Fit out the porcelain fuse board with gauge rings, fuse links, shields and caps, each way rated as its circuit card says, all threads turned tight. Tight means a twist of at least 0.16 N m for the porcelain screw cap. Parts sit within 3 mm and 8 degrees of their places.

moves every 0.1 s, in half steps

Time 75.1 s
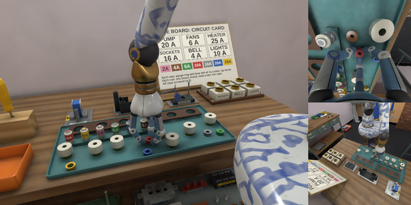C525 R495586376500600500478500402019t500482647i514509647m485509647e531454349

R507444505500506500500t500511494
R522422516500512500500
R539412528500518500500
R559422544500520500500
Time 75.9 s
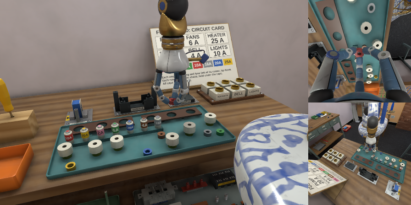C525 R513562390500600500460500408018t500482646i514508647m486508647e552439346

R592492570500512500500
R590496572500512498500
R588498570500514498500
R589500568500514500500
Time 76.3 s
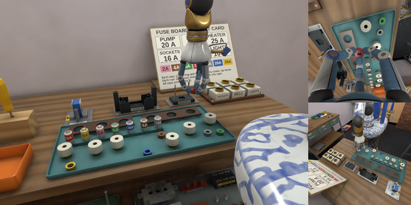C525 R535560406500600500451500413018t500482646i514508647m486508647e559439353

R592500570500514500500
R592500572502514500500
R590500570502514500500
R590500570502512500500
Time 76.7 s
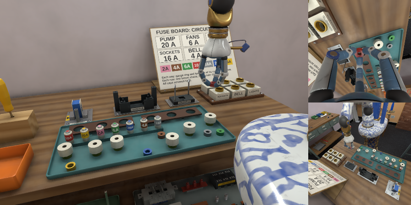C525 R554560420500600500442499418018t500482646i514508647m486508647e566442361

R590500570500512500500e525524539
R592498570500512500500
R592498570502512498500
R592500570502512500500
